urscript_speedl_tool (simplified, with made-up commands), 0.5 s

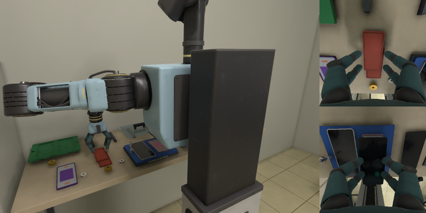R -13 369 822, 0 100 1, 88 0 48, 39, tips 19 -28 131, 19 28 131, -19 28 131, -19 -27 131. L -300 417 772, 0 100 0, 87 0 50, 50, tips 19 33 131, 19 -33 131, -19 -33 131, -19 33 131. Base. Camera 1267, 0 27 96, 100 1 0

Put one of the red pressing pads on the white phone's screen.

right: speedl(in_tool([0.010, -0.001, 0.069, 0.04, 0.02, 0.00]), a=5)
right: rq_move(199)
right: set_thumb([0.000, 0.000, 0.000])
right: set_index([0.000, 0.000, 0.000])
right: set_middle([0.000, 0.000, 0.000])
right: set_ring([0.000, 0.000, 0.000])
left: speedl(in_tool([0.000, 0.000, 0.000, 0.00, 0.00, 0.00]), a=5)
left: rq_move(142)
left: set_thumb([0.000, 0.000, 0.000])
left: set_index([0.000, 0.000, 0.000])
left: set_middle([0.000, 0.000, 0.000])
left: set_ring([0.000, 0.000, 0.000])
set_base([0.000, 0.000, 0.000])
